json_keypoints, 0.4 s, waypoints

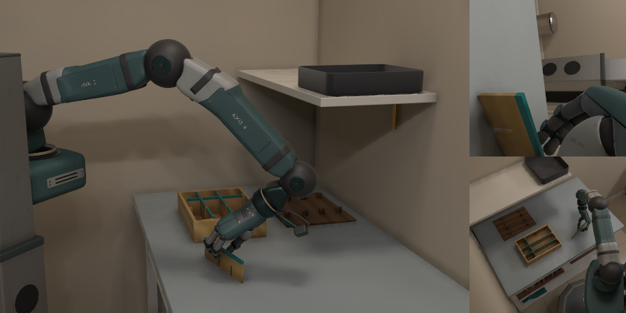R 202 -413 849, 34 51 -79, -83 56 1, 16, tips 15 31 124, 23 63 125, 7 62 125. Base. Camera -907 -1031 1350, 86 46 -22, 47 -88 0
{"arm": {"points": [161.4, -474.5, 944.1, 217.3, -423.3, 849.3, 187.7, -403.1, 849.6], "thumb": [15.2, 31.4, 124.4], "index": [23.4, 62.6, 124.9], "middle": [6.6, 61.9, 124.9]}, "base": [0.0, 0.0, 0.000]}

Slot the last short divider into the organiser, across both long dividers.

{"arm": {"points": [161.2, -475.0, 940.4, 217.5, -424.3, 845.6, 187.7, -403.9, 845.7], "thumb": [15.4, 31.4, 124.6], "index": [23.4, 62.7, 124.9], "middle": [6.6, 62.0, 124.9]}, "base": [0.3, 0.0, 0.000]}
